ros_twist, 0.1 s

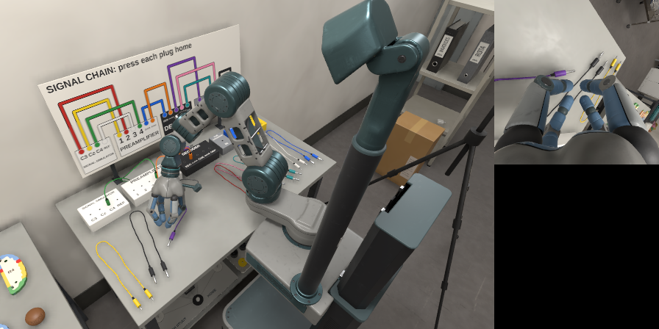R 420 296 92, -29 44 -85, 25 89 37, 24, tips 0 -22 158, 22 0 158, 0 21 157, -21 0 158. Base. Camera -173 575 965, 48 -54 -70, -71 -70 6

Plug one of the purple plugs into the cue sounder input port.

twist: {linear: {x: -0.029, y: -0.017, z: -0.120}, angular: {x: 0.42, y: 0.20, z: 0.02}}
gripper: {position: 0.024}
thumb: {thumb_x: 0.000, thumb_y: 0.000, thumb_z: 0.000}
index: {index_x: 0.000, index_y: 0.000, index_z: 0.000}
middle: {middle_x: 0.000, middle_y: 0.000, middle_z: 0.000}
ring: {ring_x: 0.000, ring_y: 0.000, ring_z: 0.000}
cmd_vel: {linear: {x: 0.000, y: 0.000}, angular: {z: 0.00}}
